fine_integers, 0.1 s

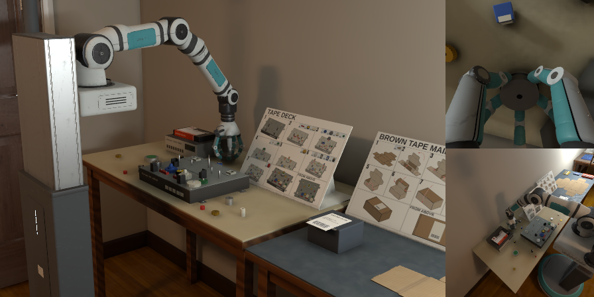R 706 91 833, 0 0 -100, 51 86 0, 52, tips 0 -34 146, 32 -11 147, 19 26 146, -21 28 146, -32 -10 146. Base. Camera -732 -1683 1484, 60 76 -26, 78 -62 0
70647,9141,83343,8232,30278,24,5161,0,-3359,14620,3221,-1089,14656,1919,2648,14601,-2070,2837,14636,-3205,-990,14631,0,0,0

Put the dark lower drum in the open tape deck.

70637,9078,86388,8232,30283,22,3665,0,-2013,14098,1258,-430,13822,862,1223,13851,-822,1214,13787,-1315,-481,13805,-2,1,0
